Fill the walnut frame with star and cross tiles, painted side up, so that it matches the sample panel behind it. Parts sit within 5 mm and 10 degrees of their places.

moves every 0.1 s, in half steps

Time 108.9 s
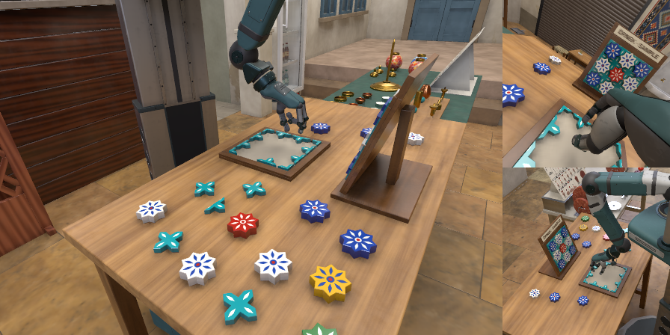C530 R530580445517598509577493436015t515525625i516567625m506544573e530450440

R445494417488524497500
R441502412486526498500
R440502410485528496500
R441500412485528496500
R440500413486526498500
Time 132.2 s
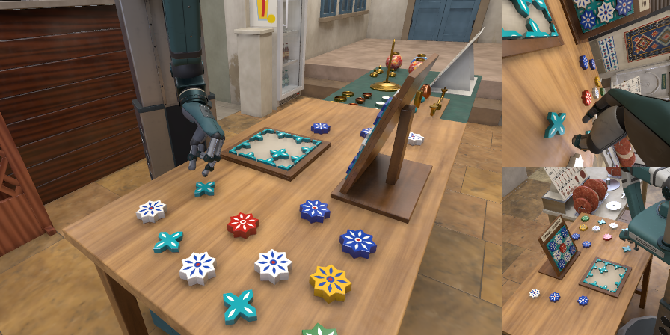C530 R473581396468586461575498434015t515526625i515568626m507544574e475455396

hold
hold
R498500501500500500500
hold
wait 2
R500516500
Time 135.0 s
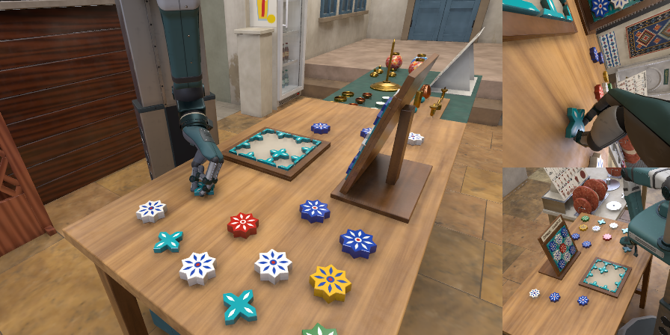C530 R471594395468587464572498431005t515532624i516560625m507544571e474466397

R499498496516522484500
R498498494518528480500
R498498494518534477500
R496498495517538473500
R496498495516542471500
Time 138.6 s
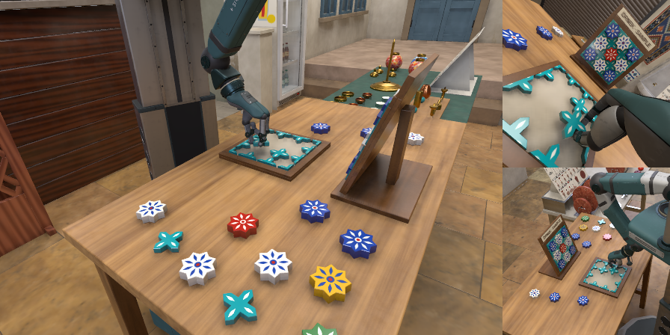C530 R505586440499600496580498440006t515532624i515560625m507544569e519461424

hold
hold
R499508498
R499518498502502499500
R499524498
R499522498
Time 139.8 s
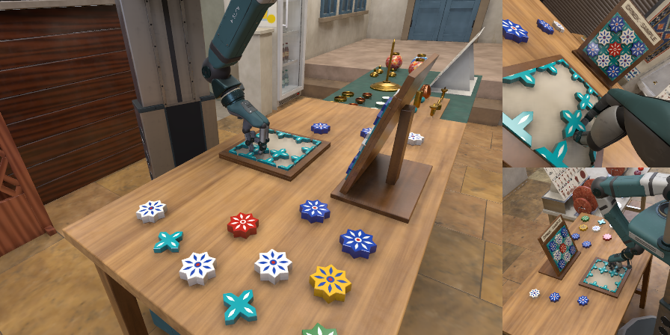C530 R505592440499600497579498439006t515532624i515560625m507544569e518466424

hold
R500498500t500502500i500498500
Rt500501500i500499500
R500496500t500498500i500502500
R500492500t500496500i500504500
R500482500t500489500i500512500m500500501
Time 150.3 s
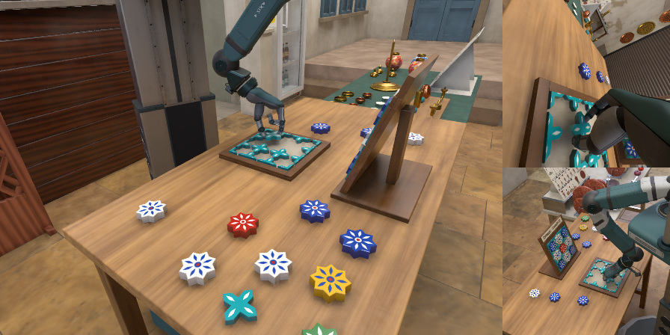C530 R517589457507593464599498514015t515525624i516567625m506544568e534465453

R500518500
R500516500
R500512500
R500506500
R500502500
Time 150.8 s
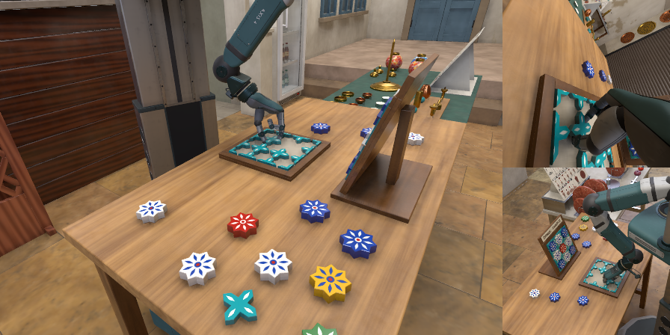C530 R517592457506593464599499514015t515525624i516567625m506544568e533468453

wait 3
Rt500502500i500498500
R500498500t499500500i500499500
R500496500t500498500i500502500
R500492500t500496500i500504500
R500482500t500495500i500505500
R499472498i500504500
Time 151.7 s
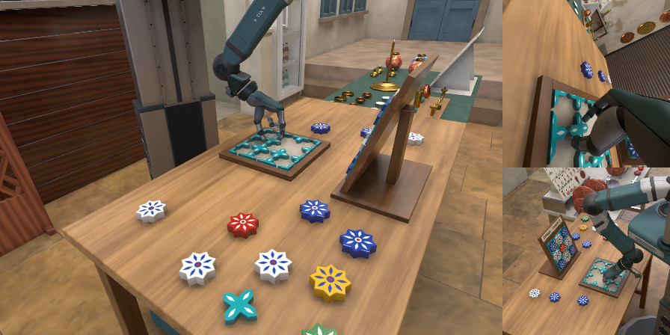C530 R517590457507593464599498514020t515522624i516571625m506544568e533467453

R498466487502508499500i500503500m500500503
R496462471503516500500m500499505
R491464447506528501500
R489468424507538500500m500500503
R487480406507546500500i500501500m500500502
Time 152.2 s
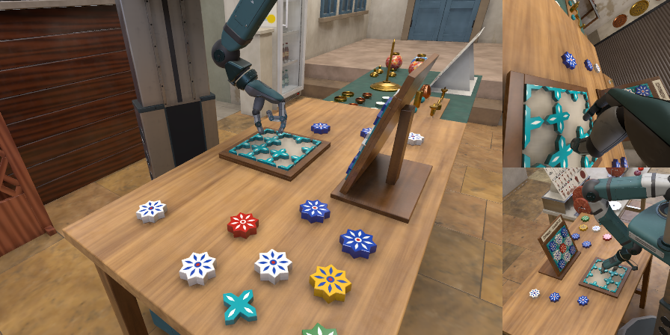C530 R516581447500594467600498495024t515520624i516574625m506543573e530456440

R484492396509548499500
R482498392509548499500m500500501
R482500390508546497500
R479500389508544497500
R479498389506544495500
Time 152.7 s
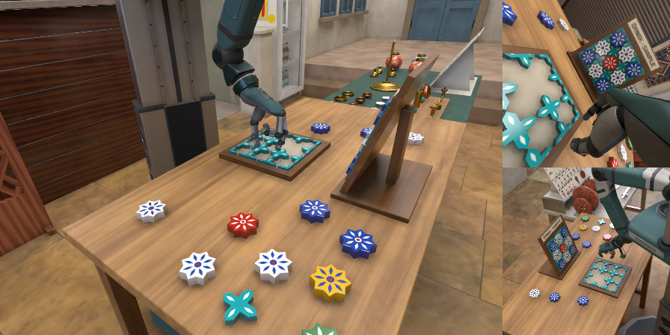C530 R511580419490597478588498453024t515520624i516575625m506543574e513447417

R478498390508540494500
R478498390508538494500
R478498390506536495500
R477498393505534494500
R479498392505532494500
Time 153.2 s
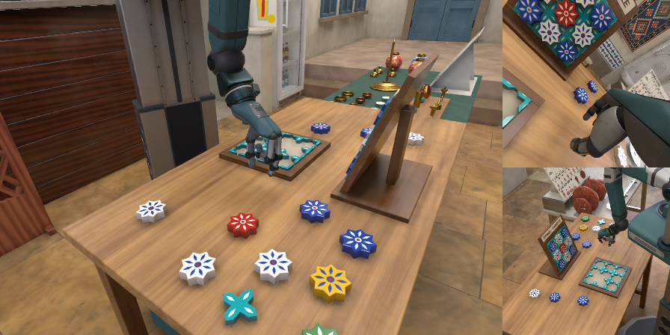C530 R507580391490599488567498425024t515520624i516575625m506543574e497440405

R479498392505530494500
R477498393504530492500
R476498392504528492500
R477500393504528492500
R477500393503526490500
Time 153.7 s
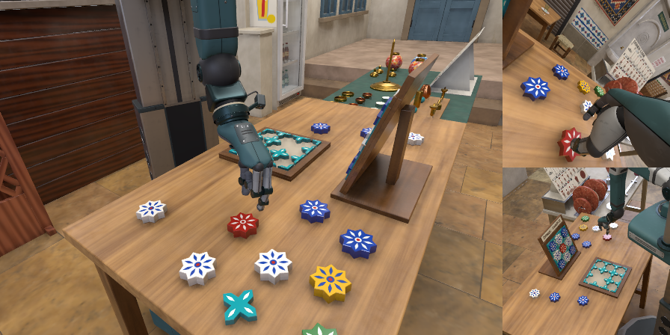C530 R502580363495600496544499410024t515520624i516575625m506543574e484440399

R477498393503524490500
R477498393503524490500
R477498396501524492500
R478500398501522492500
R478498405501520492500
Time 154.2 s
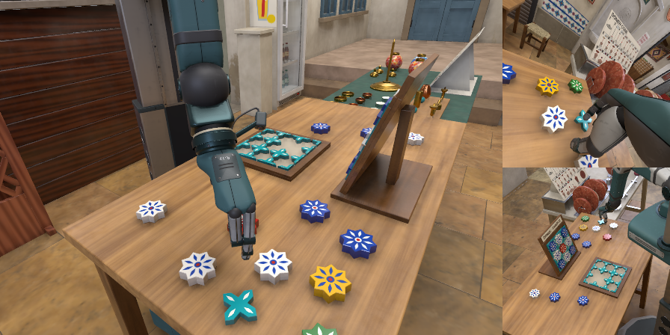C530 R497580335503600500523499403024t515520624i516575625m506543574e476447396

R482500417500516493500
R486504439498512494500
R491510460499508496500
R493508480499504498500
hold
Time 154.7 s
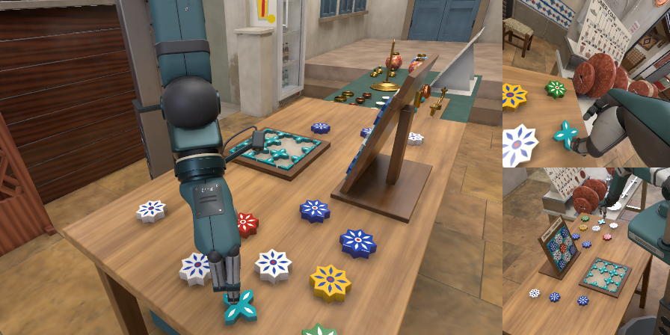C530 R494581320507600500513499401024t515520624i516575625m506543574e472455395

hold
hold
hold
hold
hold
R507516500
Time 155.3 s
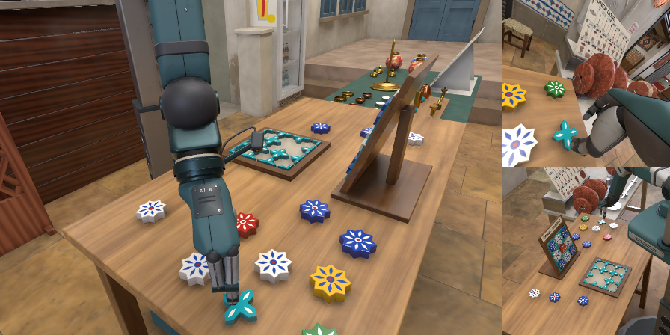C530 R494581320507600499513498401024t515520624i516575625m506543574e472455395

R511532502500498500500
R511542502
R506540501
R503536500
R500528500
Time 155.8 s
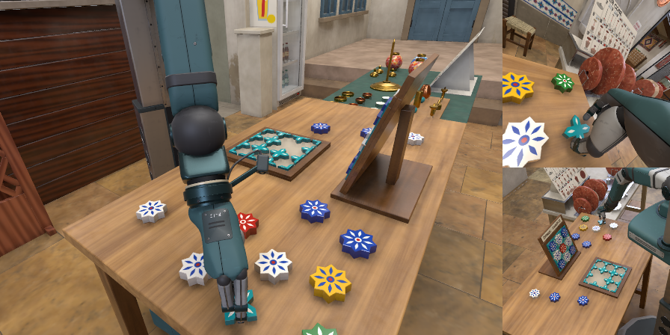C530 R496591320507600500514499401024t515520624i516575625m506543574e473466397

R500520500
R500512500
hold
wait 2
Rt501505500i500495500
hold
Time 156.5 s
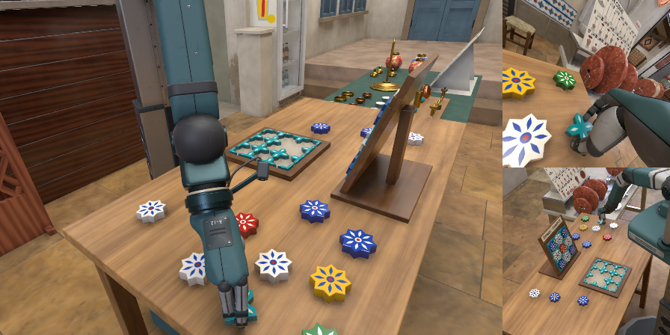C530 R496594320507600499514498401023t515520624i516574625m506543574e473469397

Ri500495500
Rt500504500i500495500
Rt500504500i500495500
Ri500495500
Rt500502499i500497499
Rt500503499i500496499m500500498
R500500500500496503500t500505499i500494499m500500497
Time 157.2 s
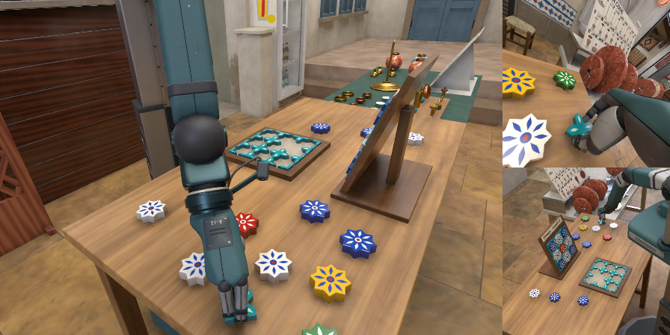C530 R496594320507600499514498401016t515525624i515568626m506543574e473469397

R502500499497490507500m500500497
R503500500498480514500m500500497
R504500502495470521500
R505500504492462526500
R505502504488456531500
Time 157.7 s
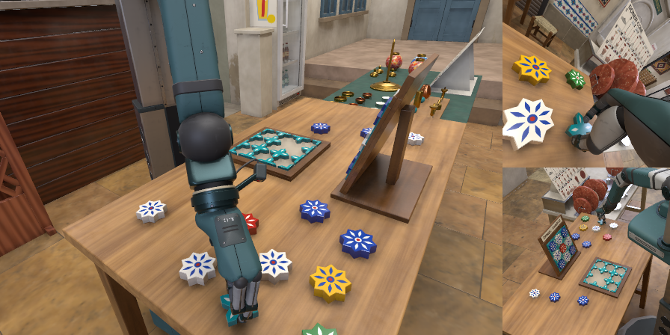C530 R496594320490599494539498408015t515525624i515567626m506543570e474469398

R505502504485454531500m500500498
R506502505482456530500
R505502506479458530500
R502504506478462528500
R502504506478468524500
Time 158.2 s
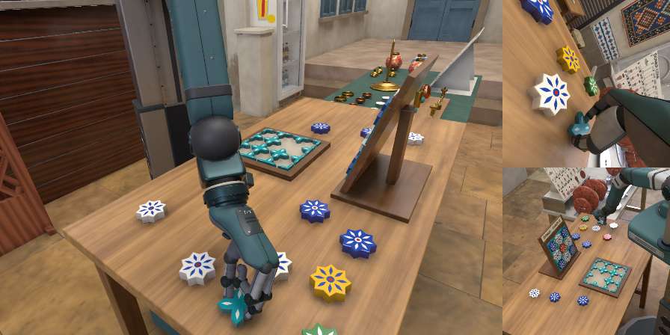C530 R496594321471590468571498429015t515526624i515567626m506543568e476469398

R502504506478472521500
R501504504480478517500
R500502503487486512500
R500494503492492506500
R500480500
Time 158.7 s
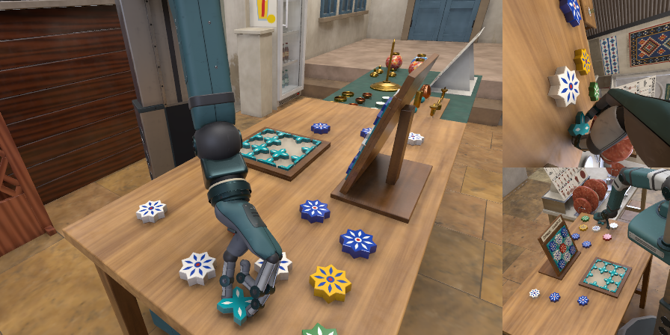C530 R496593321467581452581498441015t515526624i515567626m506543568e477470399

R502466506
R505460521500498500500
R510458542502498499500
R516458563503496498500
R521468581503494498500
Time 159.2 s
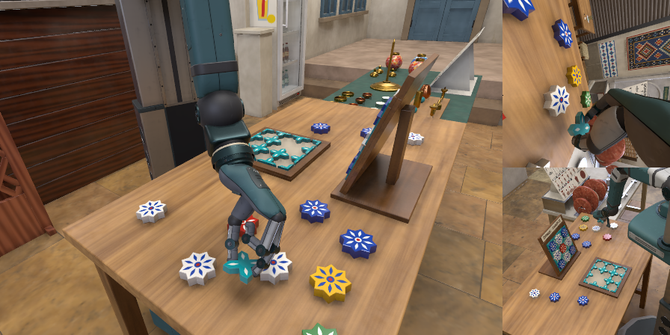C530 R499582332469582452582498443015t515526624i515567626m506543568e480456397

R525484596504492499500
R526496605504490499500
R526500605505490496500
R529502605505490496500
R529502605505488496500
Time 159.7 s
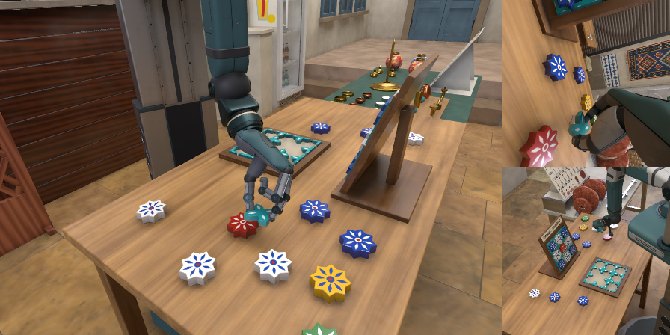C530 R507581359475584452587498451015t515526624i515567626m506543568e489448400

R529500605504488499500
R527500606504486499500
R527500606504484499500
R529502605506484498500
R530502607505484496500t499505499
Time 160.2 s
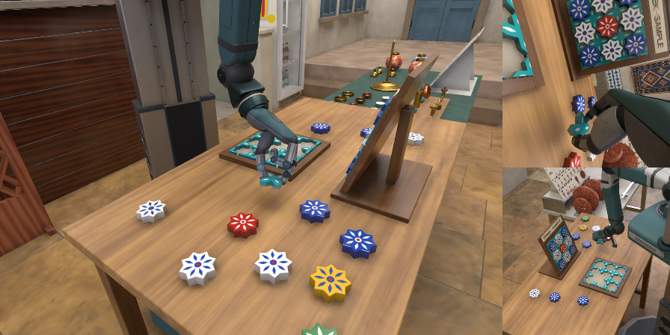C530 R513581385482586453592499462015t515526624i515567626m506543568e501447407

R530500607505482496500
R528500608504478499500
R528500608504476499500
R528502608504476499500
R530500607506474498500
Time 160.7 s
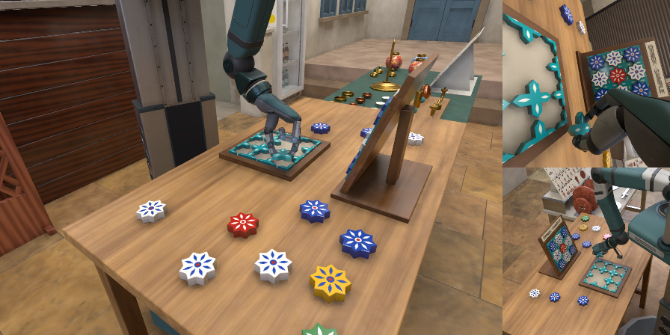C530 R521581413492588454598498480014t514526624i515567626m506543568e516450420

R530502607506472498500
R528506608504472499500
R525514603506472501500
R525520593504472499500
R521522576504478499500
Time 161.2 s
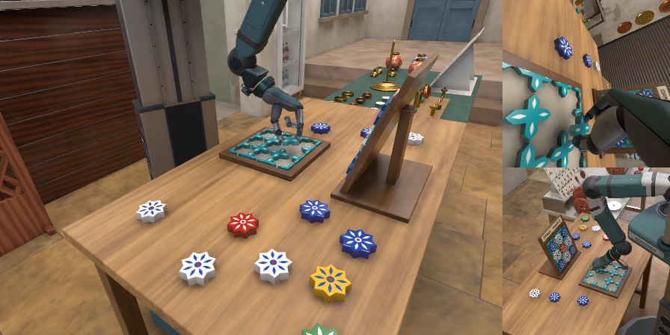C530 R528584439504590457600499506014t514526624i515567626m506543568e530455440

R515520555504484499500
R509512533503490500500
R503506515
hold
R501500502
hold
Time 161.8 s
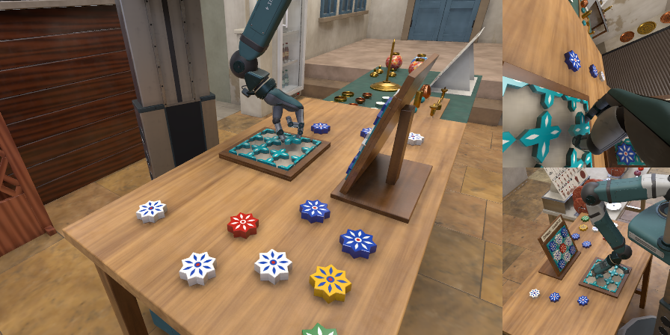C530 R530587447507591459599499514014t514526624i515567626m506543568e533458448

hold
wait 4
R500506500
R500512500
R500516500
R500518500
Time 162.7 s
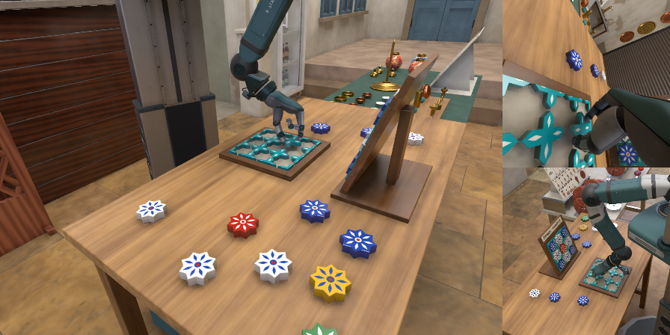C530 R530589447507591459599498514014t514526624i515567626m506543568e533460448

R498516501
R501512502
hold
R498502501
hold
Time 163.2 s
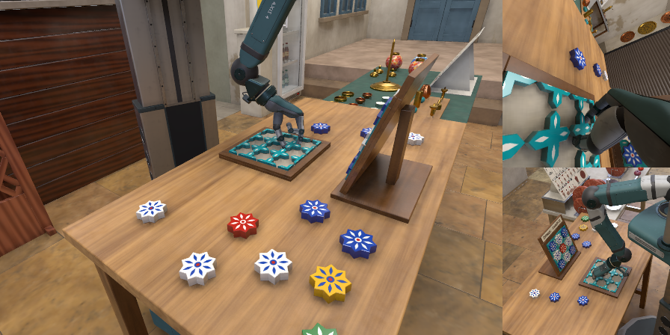C530 R530592447507591459599498514014t514526624i515567626m506543568e533462448

hold
hold
hold
R498500501t501504499
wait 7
Rt500502500i500498499
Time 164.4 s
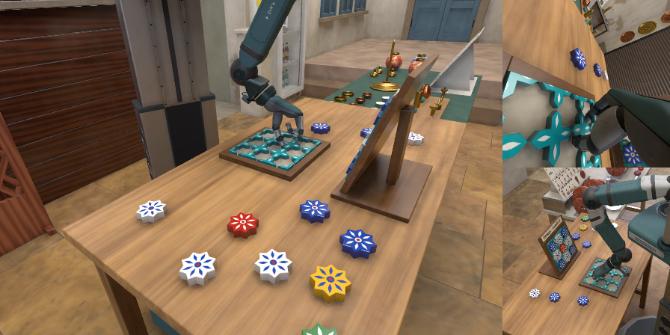C530 R530592448507591459599498514015t515525624i515567626m506543568e533462448

R500498500t499500500i500499500
R500494500t500498500i500502500
R500492500t500496500i500505500
R498484501t500489500i500513500m500500502
R499474498502502499500t500484500i500517499m500499503
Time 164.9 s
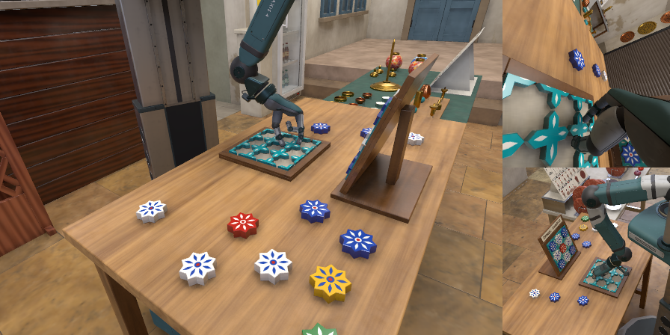C530 R530591448507591459599498514019t515522624i515570626m506543568e533461448

R495464486502506499500t500490500i500511500m500500505
R489460471503512500500m500500504
R482462451503522500500m500501503
R475468432506530501500i500499500
R468482415507538500500m500500501
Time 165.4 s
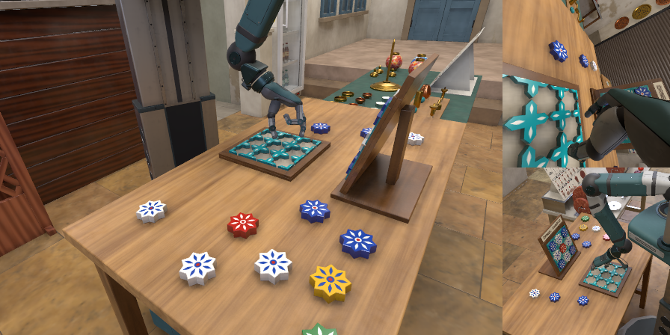C530 R526580438501592461600498498037t515511624i515583626m506544573e529450438

R464494405507542500500
R463498401507542500500
R462498399506542498500
R461498398506542498500
R459500399508540497500
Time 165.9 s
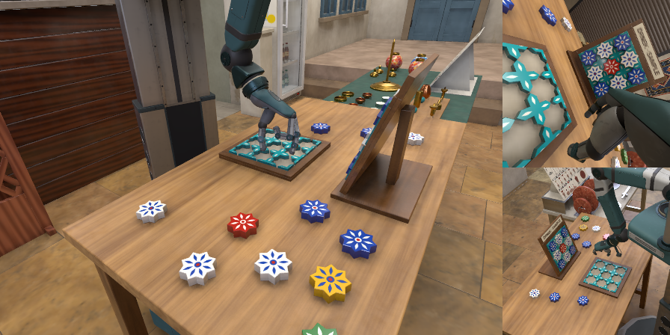C530 R517580413489595470592498461037t515511624i515583626m506543574e514445417

R459500399505538496500
R460498400505536496500
R460498400506534495500
R459498402506534495500
R457498400505532496500
